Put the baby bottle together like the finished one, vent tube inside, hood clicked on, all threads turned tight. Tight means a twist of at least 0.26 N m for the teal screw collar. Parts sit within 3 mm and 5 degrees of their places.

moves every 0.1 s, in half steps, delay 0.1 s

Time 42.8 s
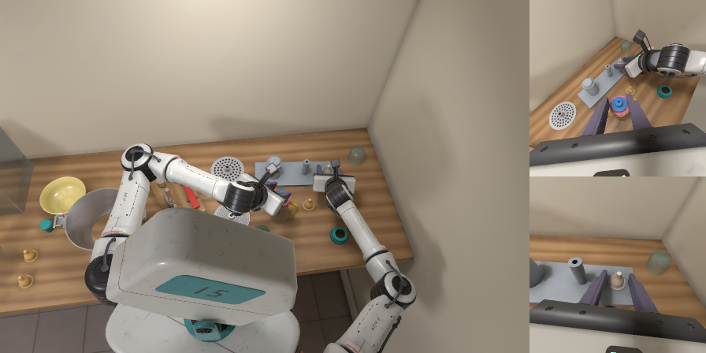C557 R562779442504561579600500495050e581728317 L516738395542574552578500437040e423706394

Re500496502 L428442482
L411456486
L414466490
L428472492
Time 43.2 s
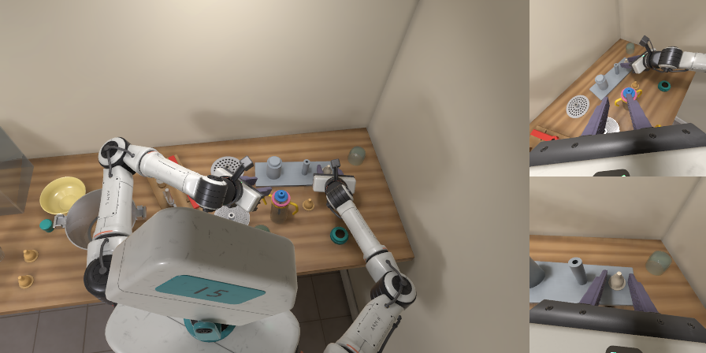C557 R562778442504561579600500495029e581728317 L498727391543574552578500437040e408700393

L450482495
L470490496
R500502500500500500497 L486496498
R500498500
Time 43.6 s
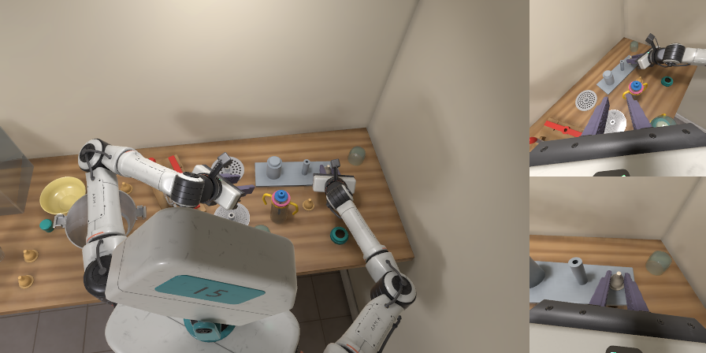C557 R562778442504561579600500495029e581728317 L490724390542574552578500437040e401699391

R500476500
R500450500
R493428494
R484420483500498500500
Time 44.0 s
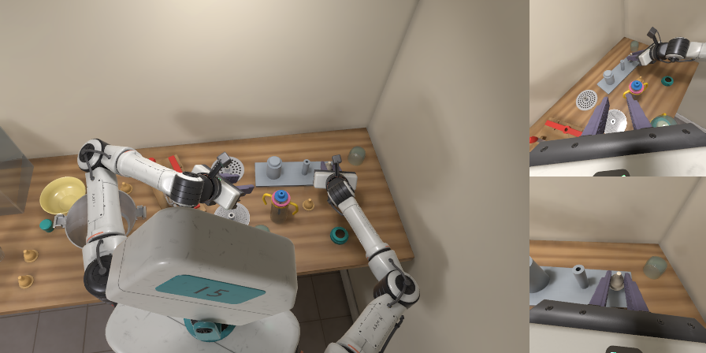C557 R561769441504561579600500495029e584724317 L490724390542574552578500437040e401699391

R464428464500494500500
R445440447500492500500e528472478
R435448438500492502500
R432454433498490501500
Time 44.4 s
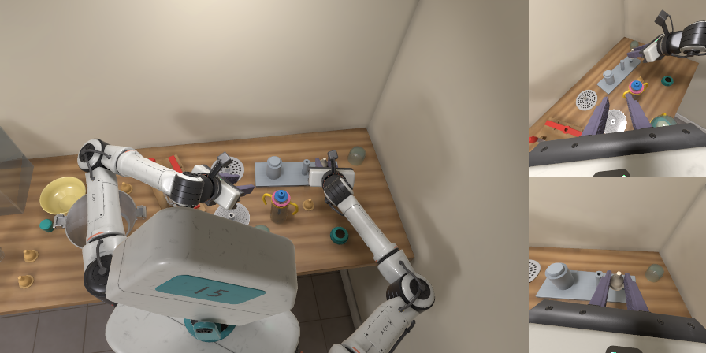C557 R550754430500560580600500500029e589718312 L490724390542574552578500437040e401699391

R432456433498490500500
R432454433500490500500
R430456433500490500500
R430456433500490500500e504476499
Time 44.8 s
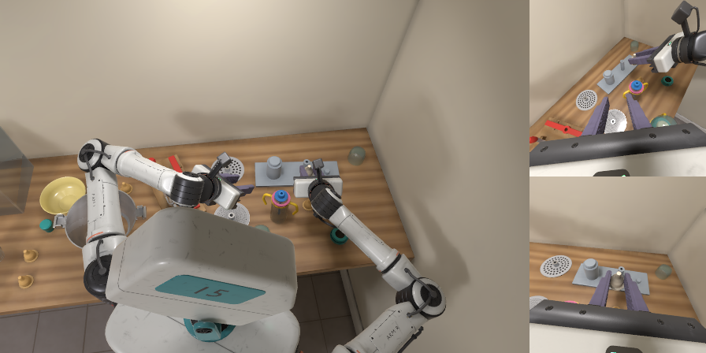C557 R536744415494560579600500508029e592715309 L490724390542574552578500437040e401699391

R430456435498490500500e503472503
R432460435498490501500e499478506
R440478443500492502500e494484509
R454500455500494500500e497498505
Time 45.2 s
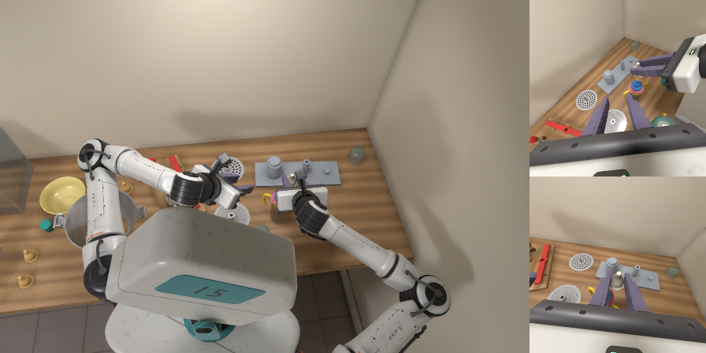C557 R521736401489560579599500514029e592710310 L490724390542574552578500437040e401699391

R473516475
R490520491
R498516500
hold
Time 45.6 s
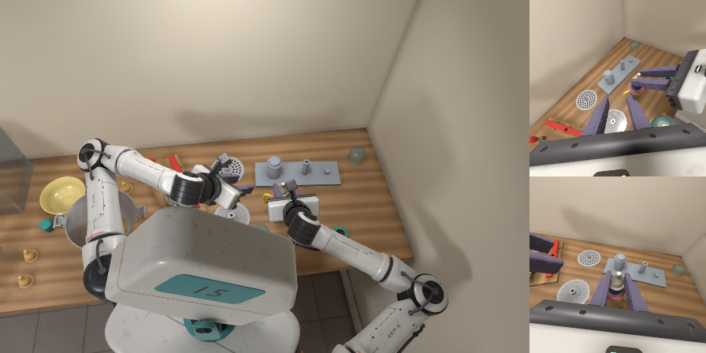C557 R518739398488561579599500515029e592712311 L490724390542574552578500437040e401699391

R500500500
hold
hold
R500510500
R500518500
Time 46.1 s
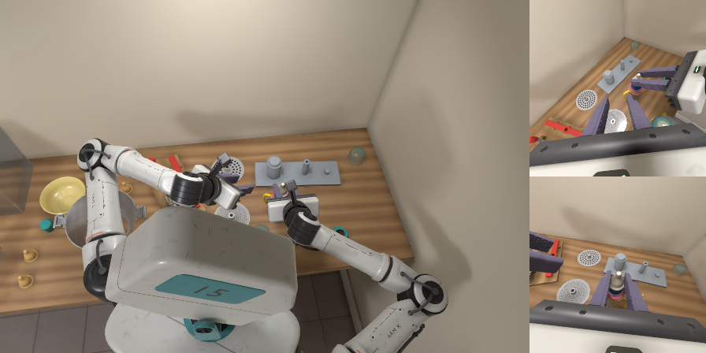C557 R518740398488561579599500516029e592712311 L490724390542574552578500437040e401699391

R500522500
R500520500
R500518500
R500512500
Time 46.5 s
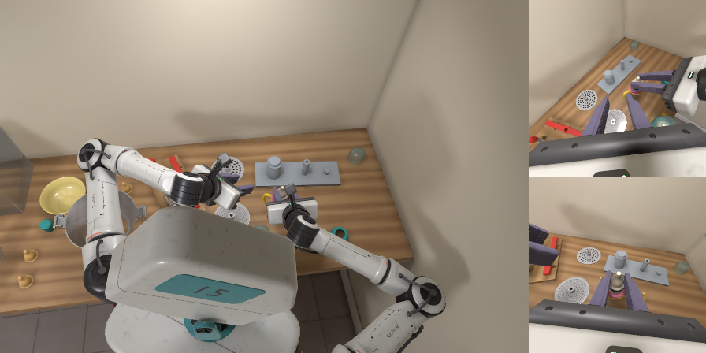C557 R518745398488561579599500516029e592715310 L490724390542574552578500437040e401699391

R500506500
hold
hold
R500500500498500500518
hold
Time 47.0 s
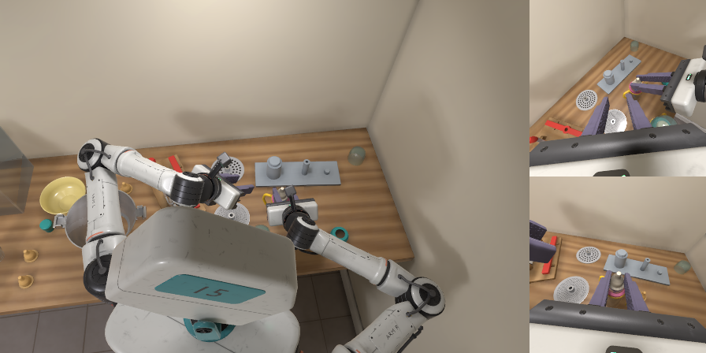C557 R518745398488561578599500516029e591715310 L490724390542574552578500437040e401699391

hold
hold
hold
hold
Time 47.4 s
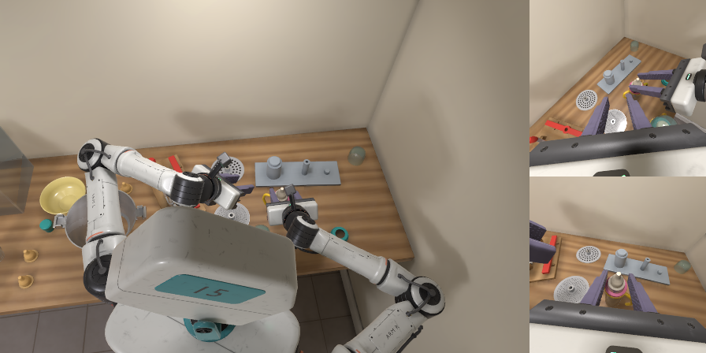C557 R518745398488561578599500516047e591715310 L490724390542574552578500437040e401699391

R500498498
R502480490
R505460481
R512446470
R523448465500500500531
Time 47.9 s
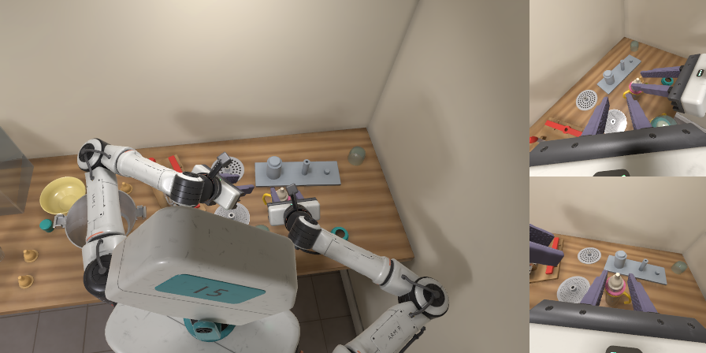C557 R519738394488561578599500516047e593711309 L490724390542574552578500437040e401699391

R548488465498500500500e536484447
R568530468496500499500
R577550472496500499500
R577556472496498499500
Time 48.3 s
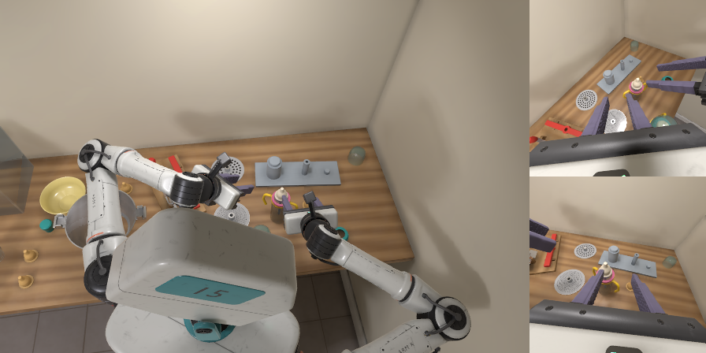C557 R532741387488563577599500516078e602712294 L490724390542574552578500437040e401699391

R577556472496500499500
R577556472496500501500
R577556474496500501500e515498415
R577556474496500499500
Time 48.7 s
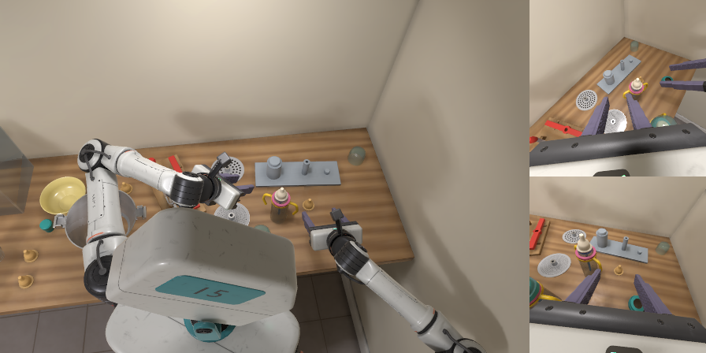C557 R550753381487565575599500516078e607714273 L490724390542574552578500437040e401699391

R577556474496500499500
R572556475494500499500
R557554486
R540550496
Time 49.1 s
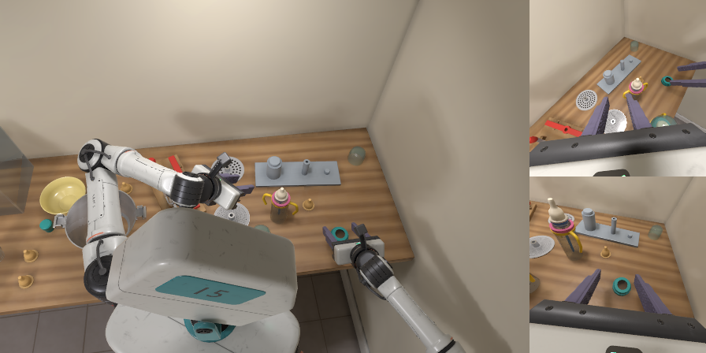C557 R565766376488567573599500516078e608714260 L490724390542574552578500437040e401699391

R520540503498502500500
R507526506
R499512506
R500502502500500500500
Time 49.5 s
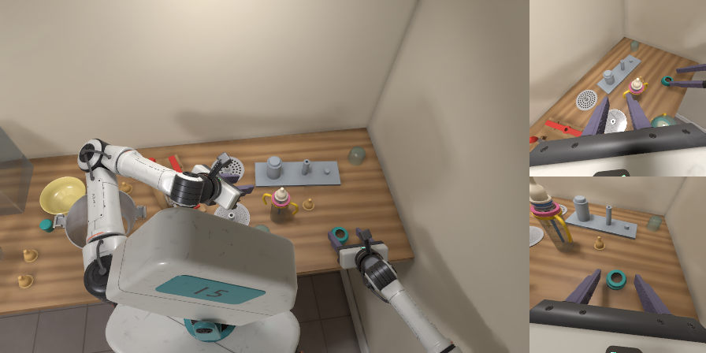C557 R568772377488568573599500516078e607716260 L490724390542574552578500437040e401699391

hold
hold
hold
R497520512
R495538519
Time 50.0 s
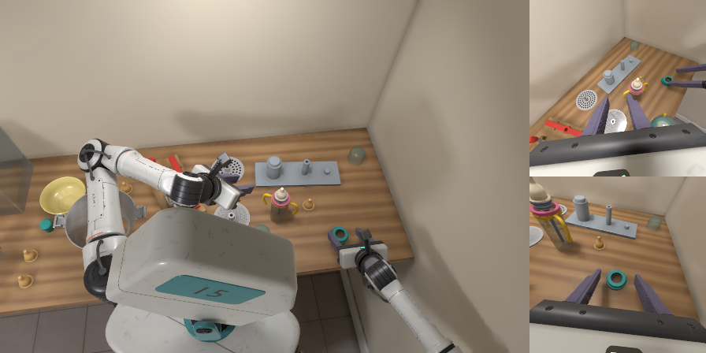C557 R567773378488568573599500516078e607717261 L490724390542574552578500437040e401699391

R495542519
R496536517
R497526512
R500516508
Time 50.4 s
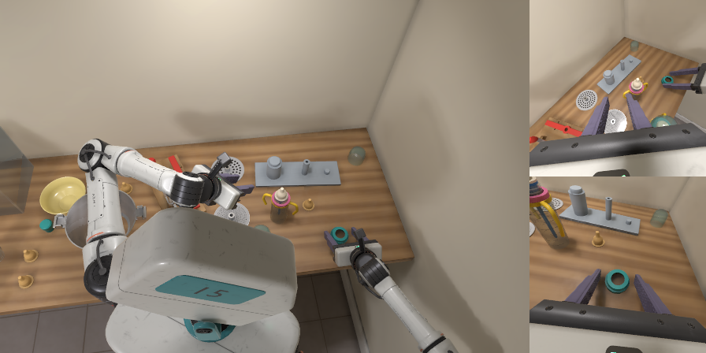C557 R566781381488568573599500516078e606722266 L490724390542574552578500437040e401699391

hold
hold
R500500500500500500476
hold
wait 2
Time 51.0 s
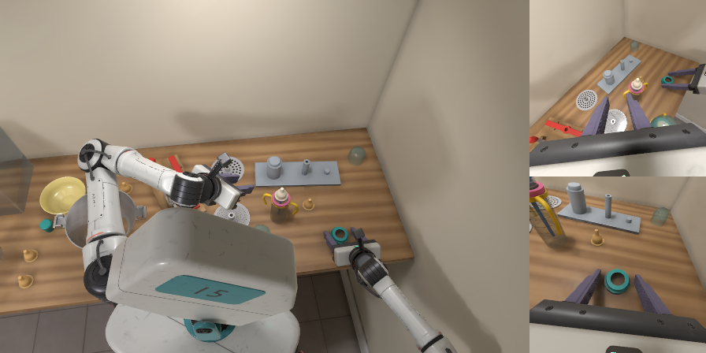C557 R566782382488568573599500516078e606722266 L490724390542574552578500437040e401699391

hold
hold
R500496500
R500476500
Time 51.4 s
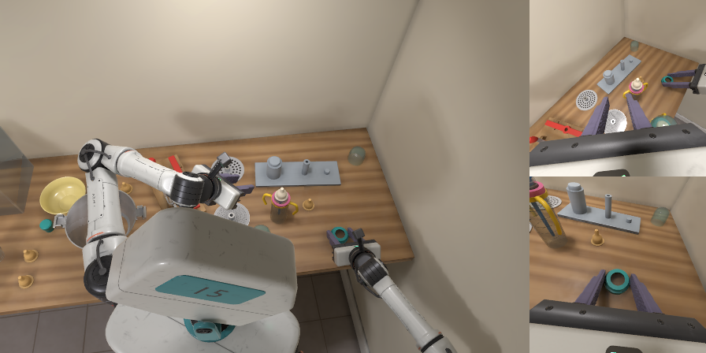C557 R566782382488568573599500516058e606722266 L490724390542574552578500437040e401699391

R498452500500500500496e504478499
R487434503500498500500e504472507
R475424508500496500500e504472516
R455424515500494500500e502478532
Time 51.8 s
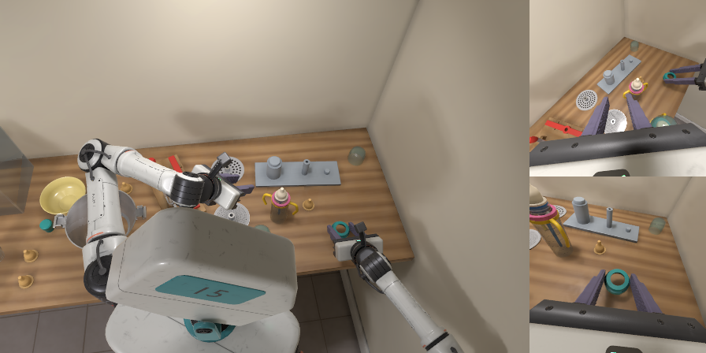C557 R564768383487568573599500517058e607717267 L490724390542574552578500437040e401699391

R437428521500492500500
R430434525500492500500
R428436525500492500500
R426436524500490500500
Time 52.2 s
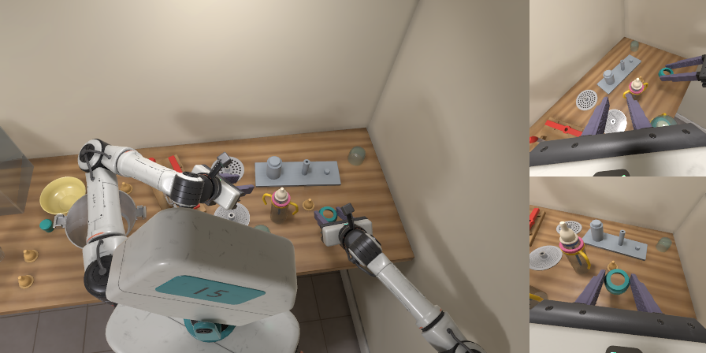C557 R549753388483568572597500523058e606714280 L490724390542574552578500437040e401699391

R426436524500490500500
R426436524502490500500e478470569
R426436524502492500500e474464568
R428436525500492500500
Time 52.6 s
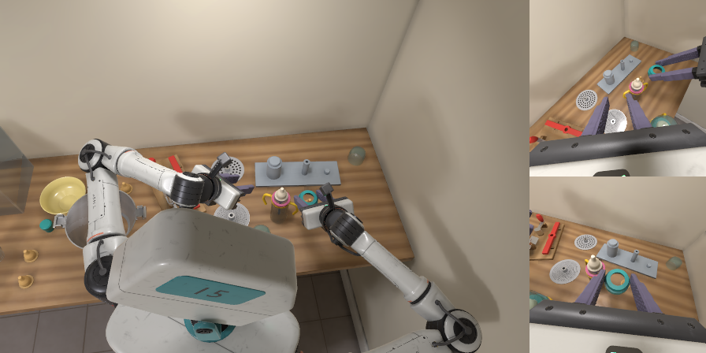C557 R532739393478568570595500530058e601707296 L490724390542574552578500437040e401699391

R428440523500490500500
R437466521501492502500
R450488516501494502500
R473506510
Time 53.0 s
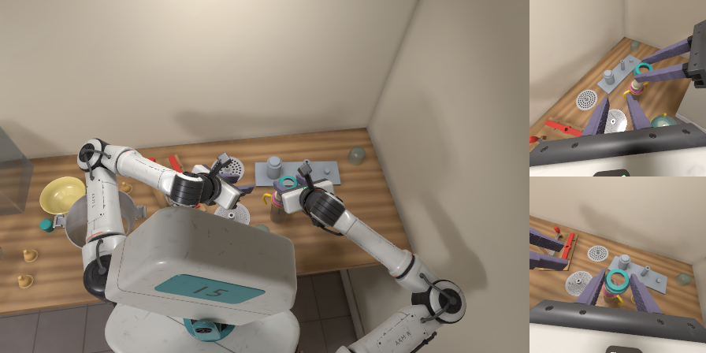C557 R518731398473568569593500536058e595703308 L490724390542574552578500438040e401699391

R491516504
hold
hold
R500502498
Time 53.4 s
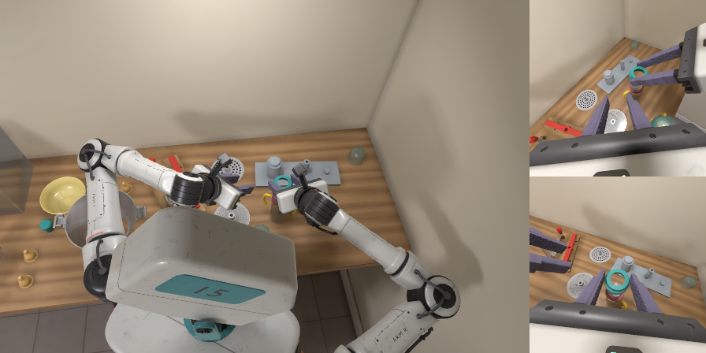C557 R517733398473567569593500536058e594704308 L490724390542574552578500437040e401699391

hold
hold
hold
R501516502
R501532502
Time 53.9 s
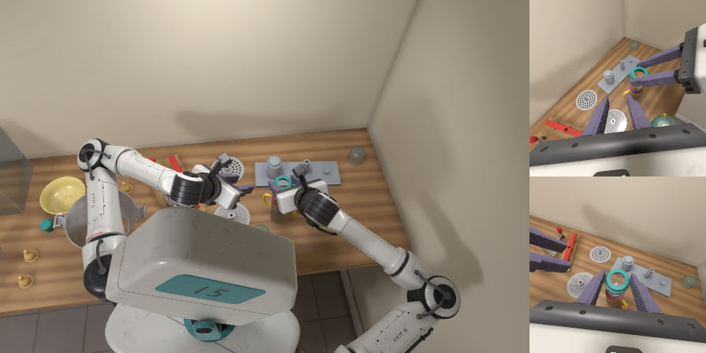C557 R517733398473567569593500536058e594705308 L490724390542574552578500437040e401699391

R500544500
R500546500
R500538500
R500530500
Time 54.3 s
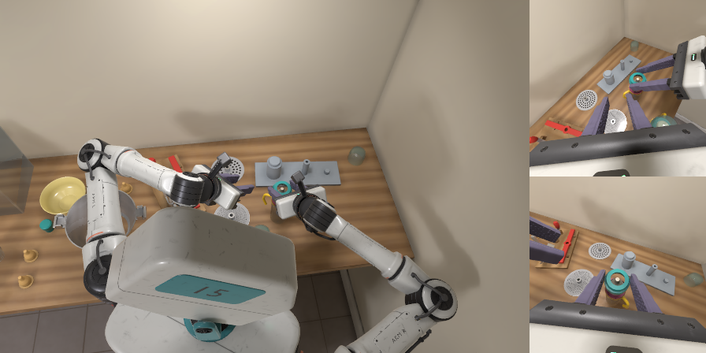C557 R517743398473567569593500536058e594711307 L490724390542574552578500437040e401699391

R500524500e503504497
R500520500
R500514500
R500510498498500500500
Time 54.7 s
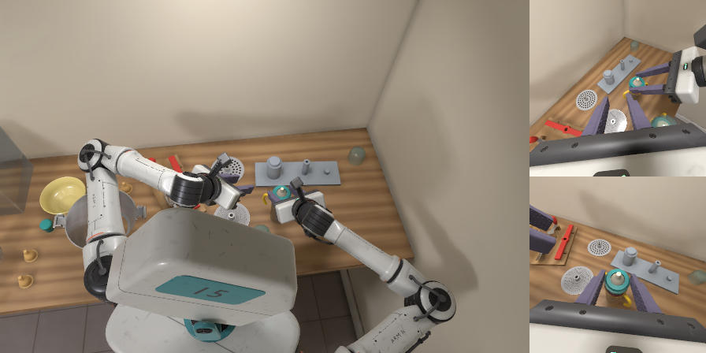C557 R517748398473567569593500536058e595712307 L490724390542574552578500437040e401699391

R502506500
hold
R500502500
hold
